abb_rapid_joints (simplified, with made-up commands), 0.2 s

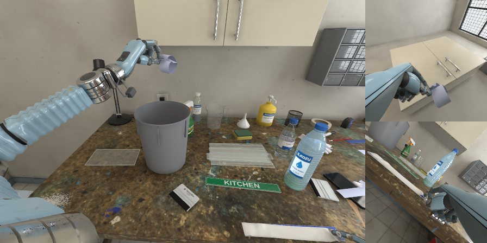R joints 68 59 -99 84 36 10 46, 583 -113 914, 11 13 -98, 64 75 18, 0, tips 35 119 86, 32 167 127, 6 62 69, -9 58 63, -21 58 57. L joints -42 72 60 108 -5 -7 90, 424 591 1389, 84 22 -49, -47 -12 -87, 0, tips 18 -83 125, 17 -98 127, 7 -73 70, -10 -65 58, -22 -62 51. Torso joints 480. Head 49 29. Camera 86 69 1465, 58 66 -48, 75 -66 0
T_ROB_R: MoveAbsJ [68.5,58.7,-99.2,84.1,36.3,9.6,46.4], v10, fine, tool0;
T_ROB_R: g_MoveTo 0.0;
T_ROB_R: Set_thumb [34.5,119.3,85.7];
T_ROB_R: Set_index [31.6,166.8,127.2];
T_ROB_R: Set_middle [6.1,62.5,68.9];
T_ROB_R: Set_ring [-9.2,58.2,62.6];
T_ROB_R: Set_little [-21.0,57.8,56.6];
T_ROB_L: MoveAbsJ [-42.4,72.1,59.7,108.5,-5.3,-7.3,89.9], v10, fine, tool0;
T_ROB_L: g_MoveTo 0.0;
T_ROB_L: Set_thumb [17.9,-82.8,125.1];
T_ROB_L: Set_index [17.4,-97.7,126.6];
T_ROB_L: Set_middle [6.7,-73.4,70.2];
T_ROB_L: Set_ring [-9.8,-64.6,58.0];
T_ROB_L: Set_little [-21.9,-62.1,51.3];
Set_torso [479.5];
Set_head [48.6,28.6];

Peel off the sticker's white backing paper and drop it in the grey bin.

T_ROB_R: MoveAbsJ [69.0,58.4,-100.0,83.8,36.3,9.3,46.8], v20, fine, tool0;
T_ROB_R: Set_thumb [34.7,119.1,85.7];
T_ROB_R: Set_index [31.9,164.3,128.8];
T_ROB_R: Set_middle [5.9,61.8,69.3];
T_ROB_R: Set_ring [-9.5,58.1,62.5];
T_ROB_R: Set_little [-20.8,58.0,57.1];
T_ROB_L: MoveAbsJ [-55.4,75.2,62.8,110.7,-5.6,-10.8,96.5], v300, fine, tool0;
T_ROB_L: Set_thumb [17.1,-93.1,120.6];
T_ROB_L: Set_index [18.9,-87.2,123.9];
T_ROB_L: Set_middle [7.6,-71.6,68.6];
T_ROB_L: Set_ring [-10.0,-65.0,58.5];
T_ROB_L: Set_little [-20.6,-61.9,51.6];
Set_head [48.5,28.6];
